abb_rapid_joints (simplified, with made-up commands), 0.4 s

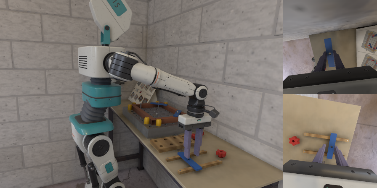R joints 87 117 -105 104 -93 73 -93, 200 -610 49, 0 0 -100, -98 17 0, 38. L joints 100 84 -115 100 88 -75 95, 385 490 59, 0 0 -100, 98 -18 0, 28. Torso joints 390. Base. Camera -353 -1058 424, 54 82 -19, 84 -54 3
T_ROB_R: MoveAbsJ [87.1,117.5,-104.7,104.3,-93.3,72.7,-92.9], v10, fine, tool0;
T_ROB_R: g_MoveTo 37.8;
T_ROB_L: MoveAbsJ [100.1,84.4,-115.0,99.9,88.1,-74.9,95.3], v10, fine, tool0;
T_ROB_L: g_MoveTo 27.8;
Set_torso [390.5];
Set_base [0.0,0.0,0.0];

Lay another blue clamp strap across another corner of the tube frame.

T_ROB_R: MoveAbsJ [87.1,117.4,-104.7,104.2,-93.2,72.7,-92.9], v10, fine, tool0;
T_ROB_L: MoveAbsJ [105.2,84.4,-107.0,109.6,90.8,-87.6,100.0], v300, fine, tool0;
T_ROB_L: g_MoveTo 0.0;
